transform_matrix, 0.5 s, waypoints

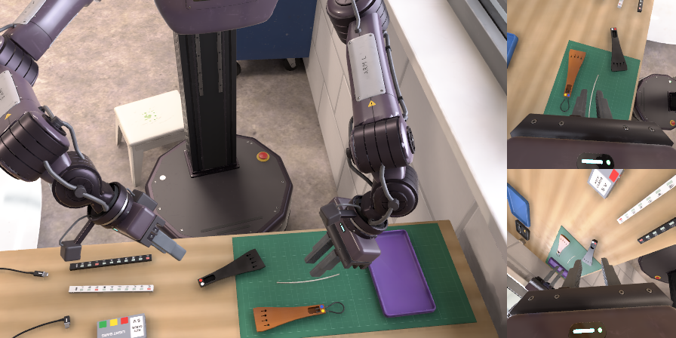R 607 -220 109, 22 54 -82, -74 -46 -50, 36. L 683 18 72, 0 -50 -87, -100 0 0, 16. Camera 1047 -225 836, -60 20 -77, 29 96 3
right matrix: 0.642 -0.735 0.218 0.607 -0.708 -0.459 0.536 -0.220 -0.294 -0.498 -0.815 0.109; gripper: 0.036
left matrix: 0.002 -1.000 -0.001 0.683 -0.866 -0.001 -0.499 0.018 0.499 0.002 -0.866 0.072; gripper: 0.016

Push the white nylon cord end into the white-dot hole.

right matrix: 0.193 -0.979 -0.069 0.639 -0.842 -0.201 0.500 -0.195 -0.504 -0.039 -0.863 0.072
left matrix: 0.003 -1.000 0.000 0.684 -0.865 -0.003 -0.501 0.018 0.501 0.002 -0.865 0.071
